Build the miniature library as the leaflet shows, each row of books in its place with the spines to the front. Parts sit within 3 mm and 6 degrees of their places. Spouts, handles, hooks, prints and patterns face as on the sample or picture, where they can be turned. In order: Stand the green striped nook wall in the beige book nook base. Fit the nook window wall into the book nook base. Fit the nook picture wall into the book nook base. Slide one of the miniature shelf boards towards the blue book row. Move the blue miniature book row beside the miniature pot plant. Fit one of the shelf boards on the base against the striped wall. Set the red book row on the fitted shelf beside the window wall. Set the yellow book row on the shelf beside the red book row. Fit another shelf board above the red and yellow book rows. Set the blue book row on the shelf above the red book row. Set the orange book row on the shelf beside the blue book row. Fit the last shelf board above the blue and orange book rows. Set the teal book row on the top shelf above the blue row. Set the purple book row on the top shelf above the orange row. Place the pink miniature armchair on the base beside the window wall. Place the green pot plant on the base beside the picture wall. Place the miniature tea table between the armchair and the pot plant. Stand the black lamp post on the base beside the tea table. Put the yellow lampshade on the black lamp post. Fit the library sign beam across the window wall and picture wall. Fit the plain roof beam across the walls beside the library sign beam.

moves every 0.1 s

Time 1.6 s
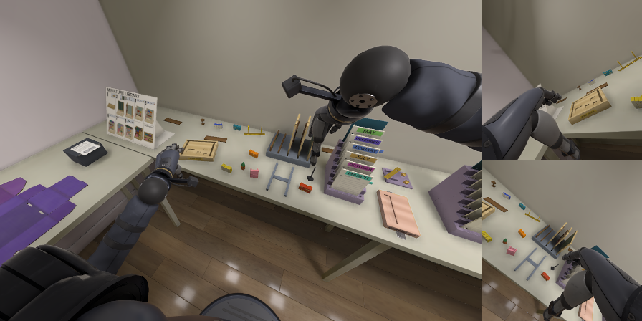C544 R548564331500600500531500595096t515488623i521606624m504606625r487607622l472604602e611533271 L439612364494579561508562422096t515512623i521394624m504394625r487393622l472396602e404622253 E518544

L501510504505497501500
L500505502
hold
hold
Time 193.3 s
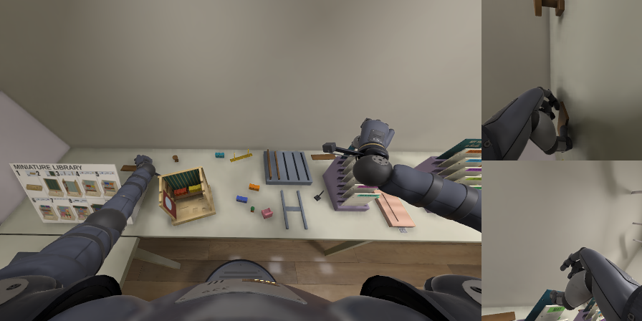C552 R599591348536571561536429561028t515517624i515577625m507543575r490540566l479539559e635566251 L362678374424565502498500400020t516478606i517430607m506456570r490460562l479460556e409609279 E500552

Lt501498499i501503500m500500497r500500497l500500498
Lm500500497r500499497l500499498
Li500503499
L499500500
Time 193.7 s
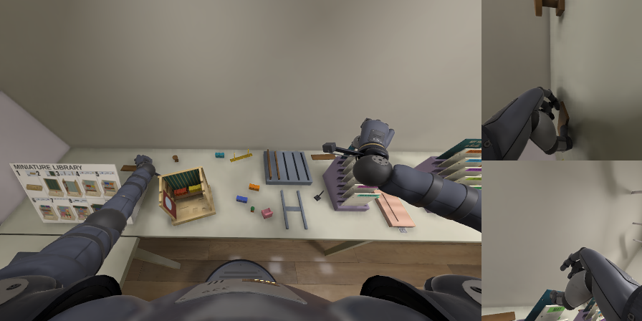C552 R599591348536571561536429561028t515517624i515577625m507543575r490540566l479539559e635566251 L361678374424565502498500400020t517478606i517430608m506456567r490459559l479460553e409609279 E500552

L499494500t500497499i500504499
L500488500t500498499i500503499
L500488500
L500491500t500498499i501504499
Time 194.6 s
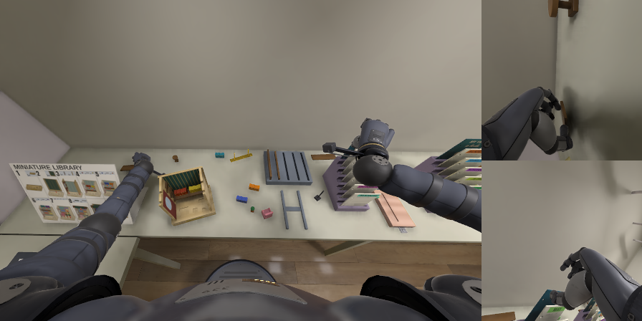C552 R599591348536571561536429561028t515517624i515577625m507543575r490540566l479539559e635566251 L361674374424565502498500400019t517477606i517430608m506456567r490459559l479459553e406610276 E500552

L504478499501494502500
L508464499502490503500e495499496
L512454498502487503500
L519451496501485503500t500497500i500503500
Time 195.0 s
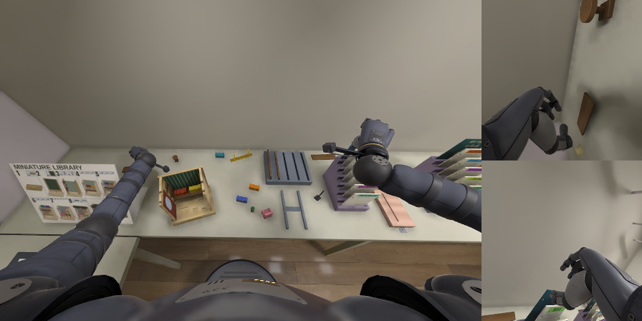C552 R600591348536571561536429561028t515517624i515577625m507543575r490540566l479539559e635566251 L365659373422562493511502401016t517476605i518433607m506456567r490459559l479459553e405610275 E500552

L525453494501484504500t500497500i500503500
L534458492501484504500t500496501i500504501m500500508r500501507l500501506
L540464491501484504500t500496501i500504501
L537470491500486504500t501496501i501504501m500500506l500501505
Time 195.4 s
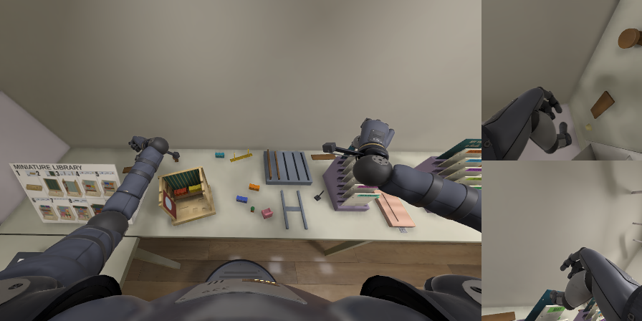C552 R599591348536571561536429561028t515517624i515577625m507543575r490540566l479539559e635566251 L376643370422559478530505405010t517472606i518437608m506457571r491460563l479460557e411611279 E500552

L521482495500492503500i501505500
Lt500497500i500505500
Lt500497500i500505500
Lt500497500i501505500
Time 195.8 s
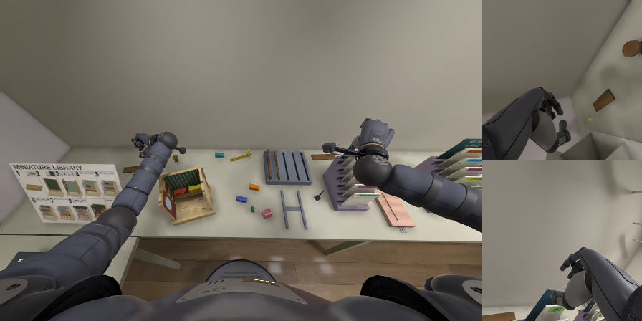C552 R599591348536571561536429561028t515517624i515577625m507543575r490540566l479539559e635566251 L383637368423557471540506408003t517467607i518443608m506457574r490460566l479461560e415611281 E500552

Lt500496500i501505500
Li500505499
L500501500t500502499i499492499
L495508501500502498500t500512501i498482500
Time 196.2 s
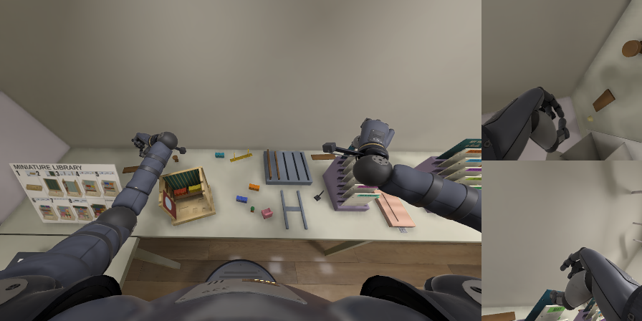C552 R599591348536571561536429561028t515517624i515577625m507543575r490540566l479539559e635566251 L383637368423557471540506408000t518464607i519446608m506456574r490460566l479461560e415611281 E500552

L489517503501504495500t499519502i497476500
L482528506501507493500t498515501
L477537508501510491500t498509500
L473542509501511489500t499503499
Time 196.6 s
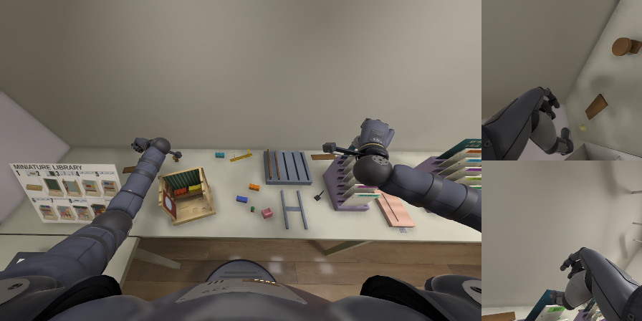C552 R599591348536571561536429561028t515517624i515577625m507543575r490540566l479539559e635566251 L377648370426564478531504405028t516483608i516423608m506456574r490460566l479461560e411611278 E500552

L473542509501511489500
L477536508500510490500
L482529506500508492500
L488518504501505495500
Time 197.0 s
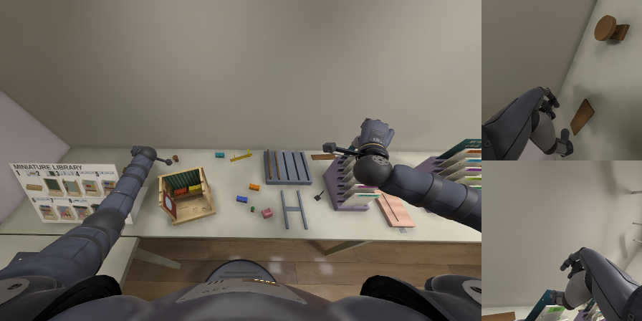C552 R600591348536571561536429561028t515517624i515577625m507543575r490540566l479539559e635566251 L367664374434574488518500402029t516484607i516422608m506456574r490460566l479461560e408609278 E500552

L493510502500503497500
hold
hold
hold
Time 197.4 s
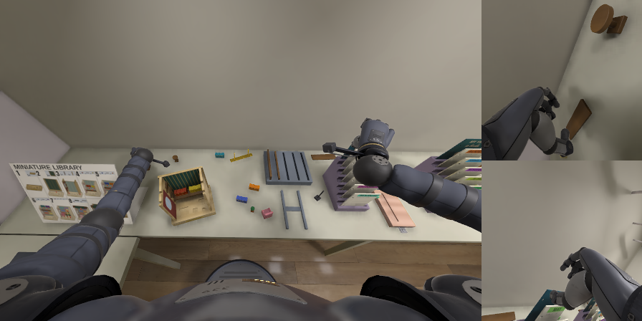C552 R600591348536571561536429561028t515517624i515577625m507543575r490540566l479539559e635566251 L365667375435576490515499401029t516484607i516422608m506456574r490460566l479461560e408608279 E500552

L500508500
L500515499
L501519500501501500500
L500520500
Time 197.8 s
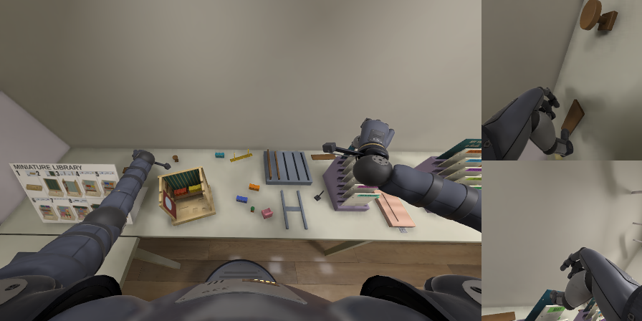C552 R599591348536571561536429561028t515517624i515577625m507543575r490540566l479539559e635566251 L365672375435576490515500401029t516484607i516422608m506456574r490460566l479461560e409608280 E500552

L500519500
L500515500
L500508500
hold
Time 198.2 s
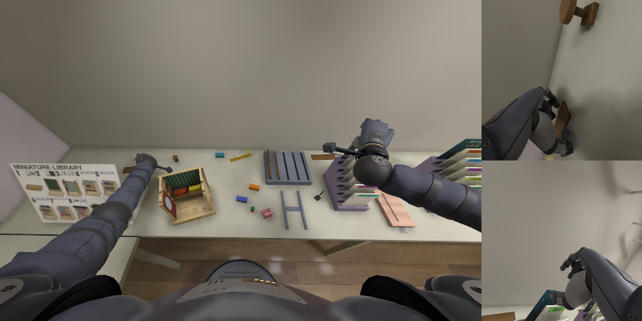C552 R599591348536571561536429561028t515517624i515577625m507543575r490540566l479539559e635566251 L365679375435576491515500401029t515484607i516422608m506456574r490460566l479461560e412607284 E500552

hold
Lt501495499i500504500
Lt502494499i501505500
Li501505500
Lt501497500i501505500
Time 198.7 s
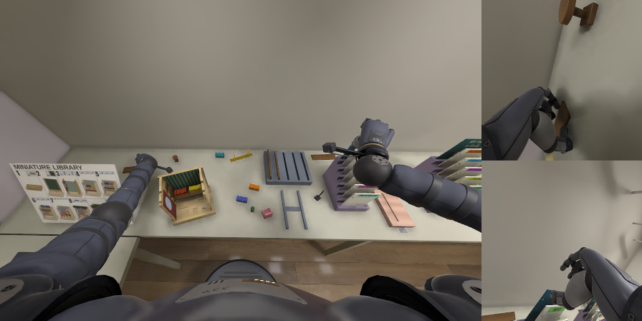C552 R599591348536571561536429561028t515517624i515577625m507543575r490540566l479539559e635566251 L365679375435576491515500401022t517479606i517427608m506456574r490460566l479461560e412607284 E500552

Li500505500
Lt500503500i500501500
Lt499501500i500502499m500500499r500500499l500500499
Lt500498499i501503498m500500497r500500497l500500497
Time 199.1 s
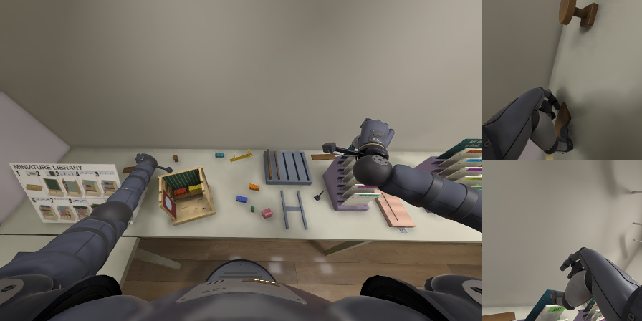C552 R599591348536571561536429561028t515517624i515577625m507543575r490540566l479539559e635566251 L365679375435576491515500401022t516480606i517429608m506456574r490460566l479461559e412607284 E500552

Ll501500497
Lt501496499i501504499m500500497r500500497
Lt500498500i500503500m500500497r500500497l501499498
Lt500499500m500500497
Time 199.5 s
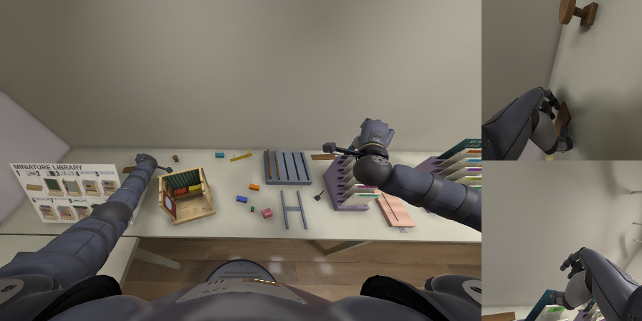C552 R599591348536571561536429561028t515517624i515577625m507543575r490540566l479539559e635566251 L365679375435576491515500401020t516478606i517430607m506456570r491460562l479461556e412607284 E500552

Lm500500497r499499498l500499498
L501501500
L504500500500499498500
L508499500501498496500
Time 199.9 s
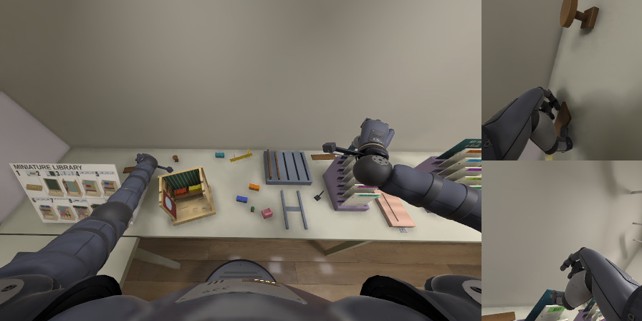C552 R599591348536571561536429561028t515517624i515577625m507543575r490540566l479539559e635566251 L366679375436576490515500401020t516478607i517430608m506456567r490459560l479460554e412608284 E500552

L512499501502498493500
L515499501502498491500
L516500500502498490500
L517500500502497490500
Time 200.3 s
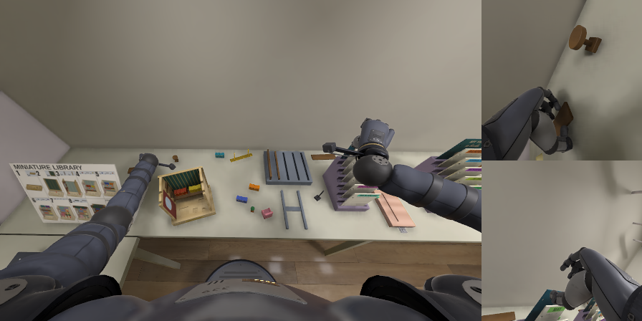C552 R599591348536571561536429561028t515517624i515577625m507543575r490540566l479539559e635566251 L373679375448585491519501402020t516478607i517430608m506456567r490459560l479460554e412610281 E500552

L517500500502497490500
L517500501502497490500
L516501501502497490500
L517501500502498490500
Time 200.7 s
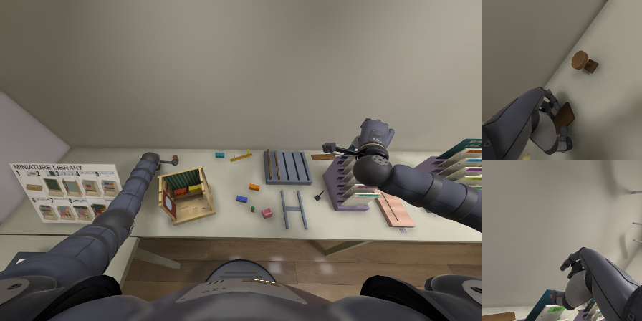C552 R599591348536571561536429561028t515517624i515577625m507543575r490540566l479539559e635566251 L381679375462592492523501403020t516478607i517430608m506456567r490459560l479460554e413611280 E500552

L516501500502498490500
L514502500502498491500
L511502500501498494500t500498499m500500501
L507502500500499496500i501504499m500499500
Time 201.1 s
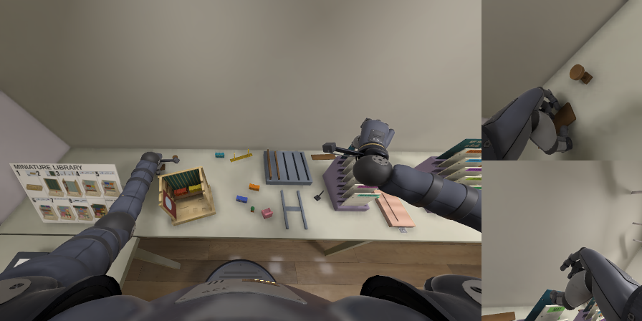C552 R599591348536571561536429561028t515517624i515577625m507543575r490540566l479539559e635566251 L387679376472596493526501403020t516478607i517430608m506456568r490459560l479460554e414613278 E500552

Lm500500499r500499499
Lt501497499m500500498r500499498l500500499
Lm500500498
Lr500499498l500499498
Lt500498499i500503499l500500499
Lt500499500i500501500r500500501l500500501
Lt500501500i500499500m500500501
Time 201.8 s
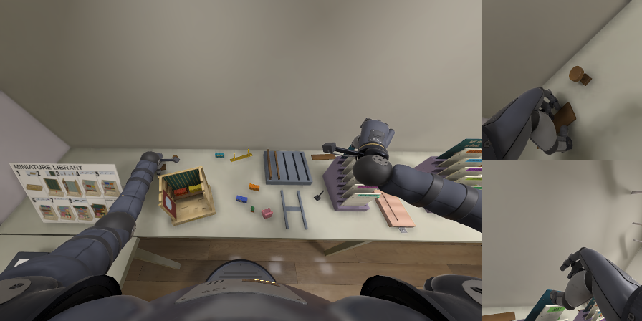C552 R599591348536571561536429561028t515517624i515577625m507543575r490540566l479539559e635566251 L387679376473596493526501403020t516478607i517430608m506456565r490458558l478459553e414613278 E500552

Lt500503500i500498500
Lt499504500i500496500
L500500500t499505500i499495500
Lt499506503i498490503m500501504r500501503l500500502
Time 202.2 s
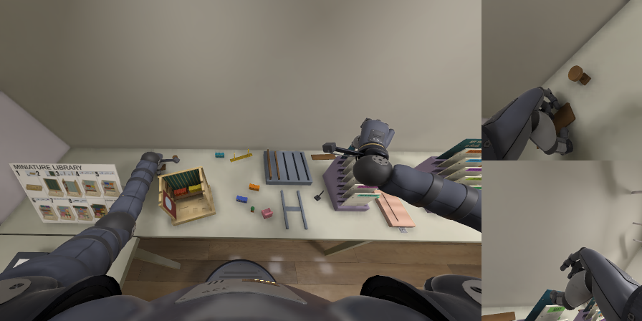C552 R599591348536571561536429561028t515517624i515577625m507543575r490540566l479539559e635566251 L388679375473596493526500403026t515482607i517426608m506456566r490458559l478459554e414613278 E500552

Lm500501505r500501505
Lm500500506
Lt500502501i499497502r500501503l500500502
L499501500m500500503r500500502
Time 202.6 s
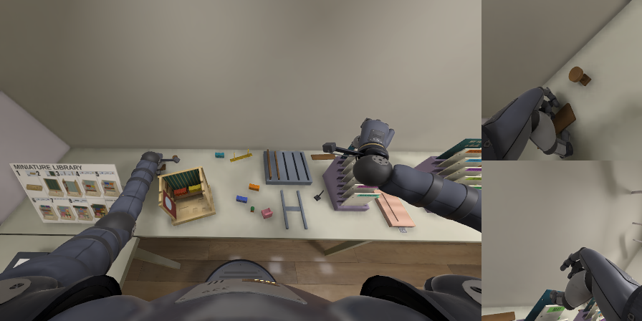C552 R599591348536571561536429561028t515517624i515577625m507543575r490540566l479539559e635566251 L388679376473596493526501403033t515486609i515419610m506457572r490459564l478459556e414613278 E500552

L499496499r500500502
L499490499r500500501l501502503
L499486500i500501500
L500485500i500502499l501500501
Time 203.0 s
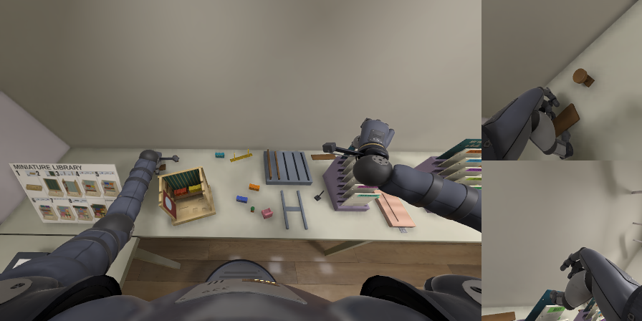C552 R600591348536571561536429561028t515517624i515577625m507543575r490540566l479539559e635566251 L388675375473596493526500403035t515487610i515418612m506457574r490460566l479461559e413613277 E500552

L500488500l501500500
L499493500i500501499
L499497500
hold
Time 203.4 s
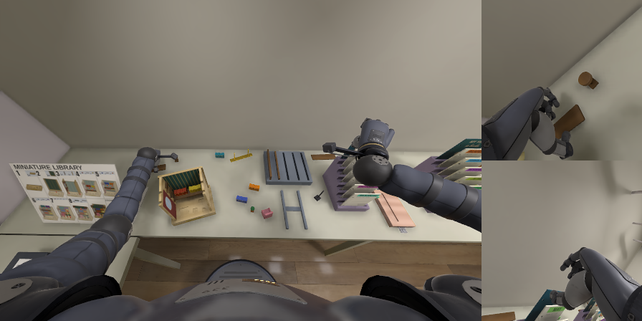C552 R599591348536571561536429561028t515517624i515577625m507543575r490540566l479539559e635566251 L388672375473596493526500403034t515487610i515420610m506457574r490460566l479461559e412613276 E500552

hold
hold
L493497498500500501500t500499500i500501500
L486495496500501501500t500496500i500504499m500500498r500500498l500500499
L481493495499501502500t500499500i500501500m500499500r499500500l499500500
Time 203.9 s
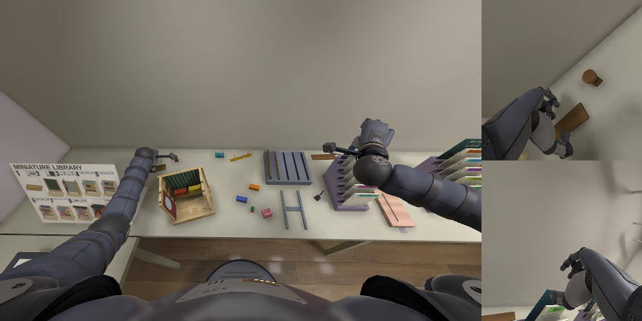C552 R599591348536571561536429561028t515517624i515577625m507543575r490540566l479539559e635566251 L384671374472596493526500403032t515486610i515421610m506457574r490460566l479461559e410613275 E500552

L481493495499501502500t500497500i500503500m500500499r500500499l500500499
L485494497t500497499i500502499m500500497r500500497l500500497
L492497498500501501500
L497498499m500500497r500500497l501499497
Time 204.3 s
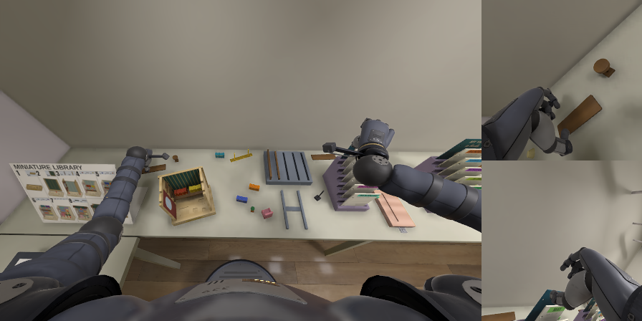C552 R600591348536571561536429561028t515517624i515577625m507543575r490540566l479539559e635566251 L379668373470595493525500403028t515483609i516424609m506456571r490460563l479461557e407612274 E500552

Lt501502498i500498498m500500504r500500503l500500503
Lt501499498i500500498m500500503r500500503l500500503
Lt501502498i500498499m500500503r500500502l500500502
L500501500m500500501r500500501l500500501
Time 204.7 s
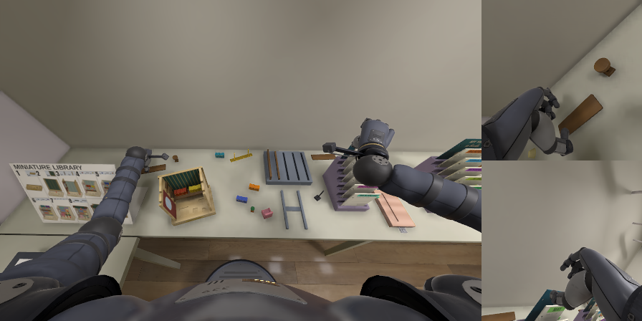C552 R599591348536571561536429561028t515517624i515577625m507543575r490540566l479539559e635566251 L378668373470595493524500403028t516482607i516423607m506457573r490460565l479461559e407612274 E500552

L500507500r500500501
L500514500500501499500
L500519500
L499521500
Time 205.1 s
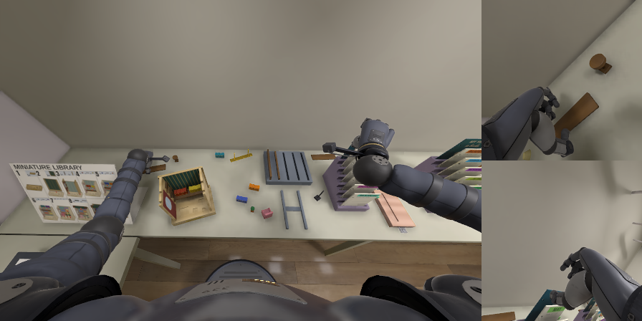C552 R599591348536571561536429561028t515517624i515577625m507543575r490540566l479539559e635566251 L378673373470595493523500403030t516484607i516422607m506457574r490460566l478461559e408612275 E500552

L500519500
L500515500
L500508500
hold
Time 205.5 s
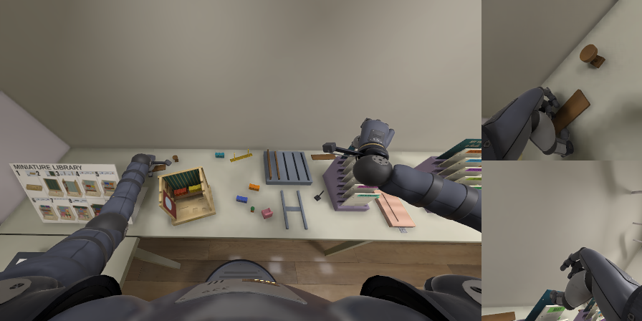C552 R599591348536571561536429561028t515517624i515577625m507543575r490540566l479539559e635566251 L378679373470595493523500403029t516484607i516422607m506457574r490460566l478461559e410611277 E500552

hold
Lt500496500i500504501
L500501499499500500500t501495500
Li501505500
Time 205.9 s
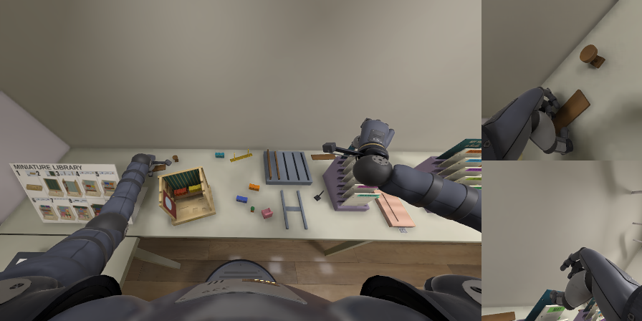C552 R599591348536571561536429561028t515517624i515577625m507543575r490540566l479539559e635566251 L378679373470595493523500403025t516480607i516425608m506457574r490460566l478461559e410611277 E500552

L500502499t501496500i501505500
Li501505500
Li501505500
Lt499503499i500501500
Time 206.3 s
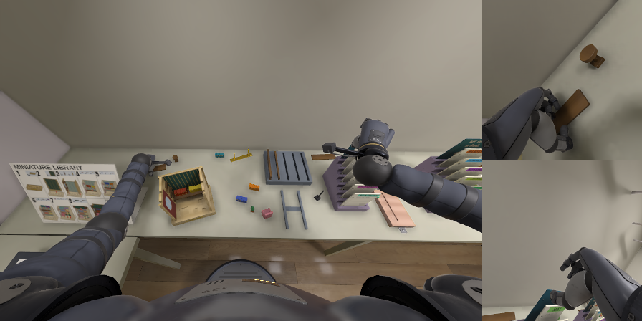C552 R599591348536571561536429561028t515517624i515577625m507543575r490540566l479539559e635566251 L378679373470595493523500403020t517478607i517429607m506457574r490460566l478461559e410611277 E500552

Lt499500499i500502499m500500499r500500499l501500499
Lt500498499i500503499m500500497r500500497l501500497
hold
Lt501497500i501504500m500500497r500500497l501500497
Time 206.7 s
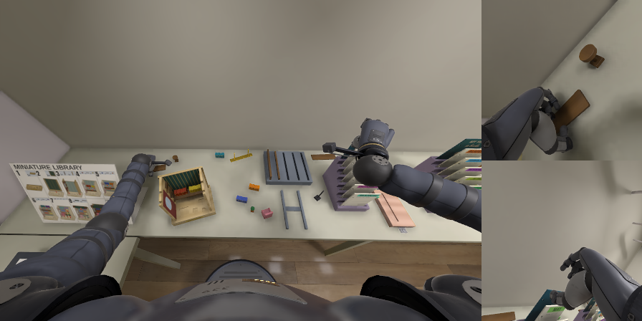C552 R599591348536571561536429561028t515517624i515577625m507543575r490540566l479539559e635566251 L378680373470595493523500403020t516478606i517429607m506457571r490460563l479461557e410611277 E500552

Lm500500497r500500497l500500498
Lt500497499m500500497l500500498
L500500500i500505499m500500497r500500497l500499498
L500495500
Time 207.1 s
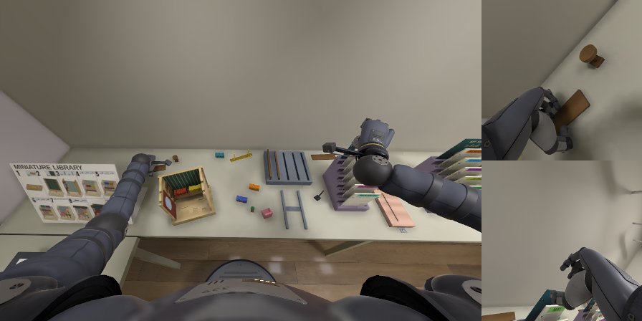C552 R599591348536571561536429561028t515517624i515577625m507543575r490540566l479539559e635566251 L378679373470595492523499403020t517478607i517430607m506457567r490460560l479460554e410611277 E500552

L500489500m500500497r500499498l500499498
L499487500t500498499i501504499m500499498l500499499
L499490500t500499499i501503499m500499500r499498500
L500495500l500500501
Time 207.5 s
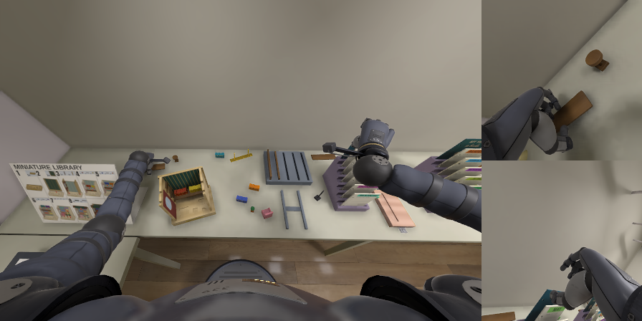C552 R599591348536571561536429561028t515517624i515577625m507543575r490540566l479539559e635566251 L378675373470595492523499403020t517478607i517430608m506456566r490459558l478459553e409611276 E500552

Li500503499m500500502r500499501l500501502
Lr500500501
hold
L500498500
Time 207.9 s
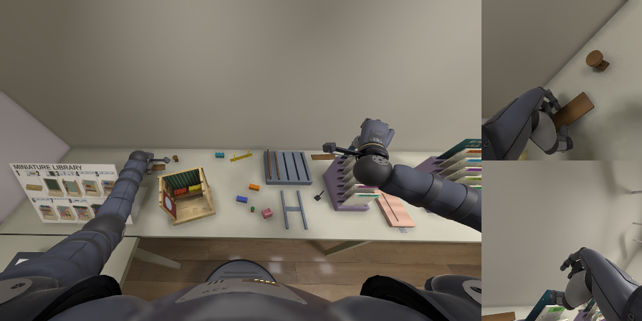C552 R599591348536571561536429561028t515517624i515577625m507543575r490540566l479539559e635566251 L378675373470595492523499403020t517478606i517430608m506456567r490458560l478460554e409611276 E500552

L500489500
L500478499e491498495
L502464498e487498492
L504454497500499499500
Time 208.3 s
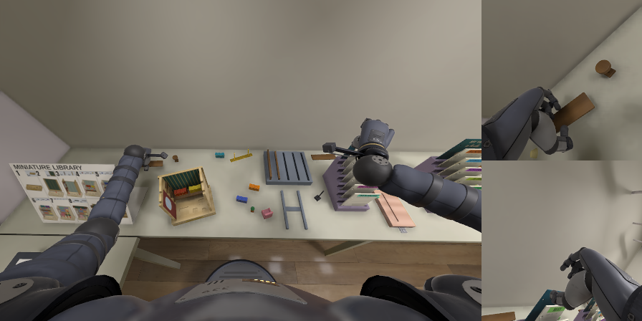C552 R600591348536571561536429561028t515517624i515577625m507543575r490540566l479539559e635565251 L379663372470595493523500403020t517478606i517430608m506456567r490458560l478460554e406611273 E500552

L508448494
L512447490500499499500
L519451485i501504499
L524454480500499499500t500498500
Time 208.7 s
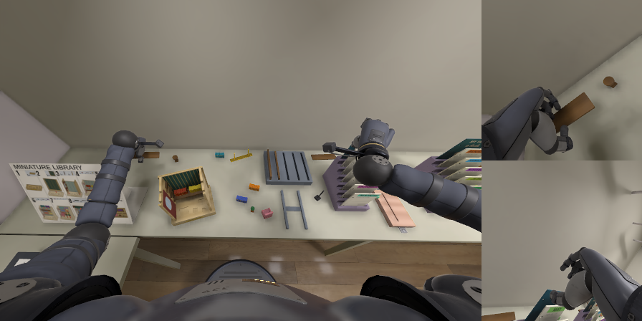C552 R599591348536571561536429561028t515517624i515577625m507543575r490540566l479539559e635566251 L385641368471596493524500403020t517478606i517430608m506456567r490458560l478460554e401611270 E500552

L530461475500499498500m500500499r500500499l501499499
L534467472t499497499i500505498m500500498
L537474469500499498500t499496498r500499498l500499498
L539480467i501505498m500500498
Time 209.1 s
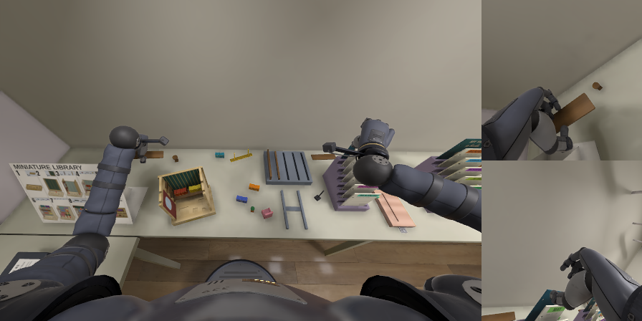C552 R599591348536571561536429561028t515517624i515577625m507543575r490540566l479539559e635566251 L400628355474596494525501403020t516478607i517430608m506456566r490458558l478459553e401613265 E500552

L542487465
L543490465500499499500
L543492465500499498500
L543494465
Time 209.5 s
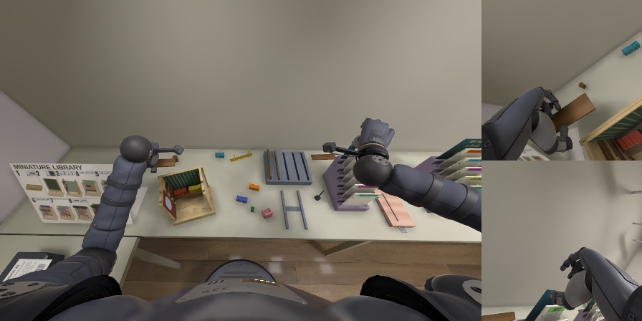C552 R599591348536571561536429561028t515517624i515577625m507543575r490540566l479539559e635566251 L418623340475597494526501403020t516478607i517430608m506456565r490458558l478459552e406618259 E500552

L543494464499499498500
L542494465
L536495470500500499500e514507496
L530497475500500499500e517508496
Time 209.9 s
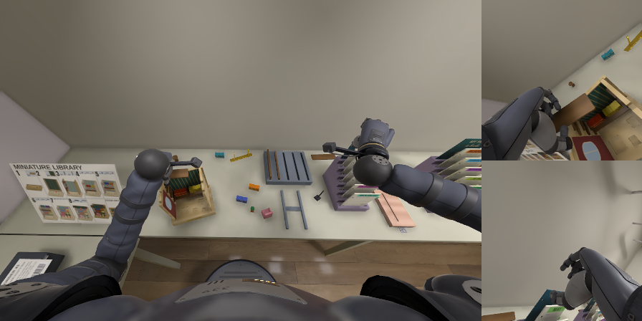C552 R599591348536571561536429561028t515517624i515577625m507543575r490540566l479539559e635566251 L434621326476597495526501404020t516478607i517430608m506456565r490458558l478459552e412623256 E500552

L529497478e546518488
L533499474500499499500t500497499e570523477
L538502466500499499500t500496499e568518468
L538508462500499499500e543510462
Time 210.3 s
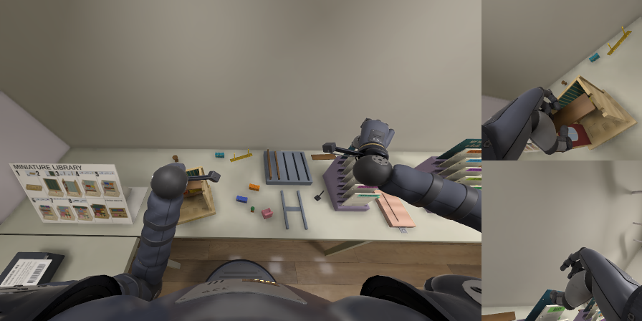C552 R599591348536571561536429561028t515517624i515577625m507543575r490540566l479539559e635566251 L449621313478597495528501404020t516478607i517430608m506456565r490458558l478459552e435630246 E500552

L535516462500499499500t500497499
L525530467500499499500t500496498
L516542472500500498500
L506549479500500498500t500497499
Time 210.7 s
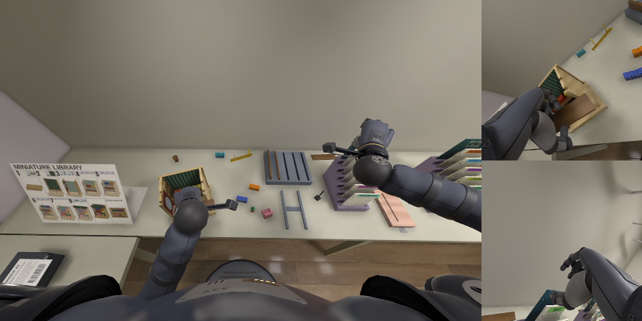C552 R600591348536571561536429561028t515517624i515577625m507543575r490540566l479539559e635566251 L459636300480598495528501404020t516478607i517430608m506456565r490458558l478459552e439631225 E500552

L497552486t500498499i500504499m500500501l501500501e473490457
L489553492501499499500m500500502r500501501e464489472
L484553496501499498500t500497499e466489480
L484547498i500505498e476490485
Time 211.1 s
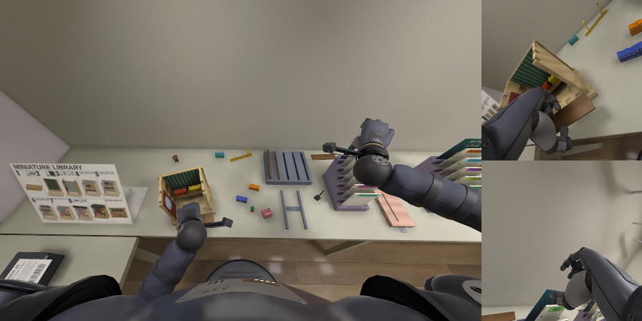C552 R599591348536571561536429561028t515517624i515577625m507543575r490540566l479539559e635566251 L454658297482598495529501404020t517478607i517430608m506456566r490458559l479459553e426626211 E500552

L486537499t500496498i501505498e484492490
L491524500m500500499r500499499
L495514500l500500499
L498506500t500497499
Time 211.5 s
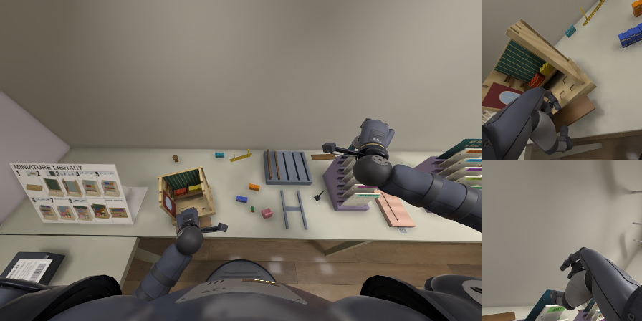C552 R599591348536571561536429561028t515517624i515577625m507543575r490540566l479539559e635566251 L451668297482598495529501404020t517478607i517430608m506456566r490458558l478459553e421624208 E500552

Lt500498499i500504499
L500500500500500499500m500500501r500501501l501501501
Lm500500502r500501502l501501502
hold
hold
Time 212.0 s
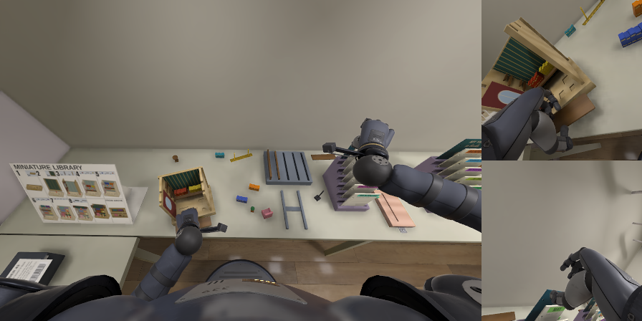C552 R599591348536571561536429561028t515517624i515577625m507543575r490540566l479539559e635566251 L451668297483598495530501404020t517478607i517430608m506456567r490459560l479460554e421624208 E500552

L500499500501500498500
L499499500502500496500
L499499500503500494500
L499500500503500493500
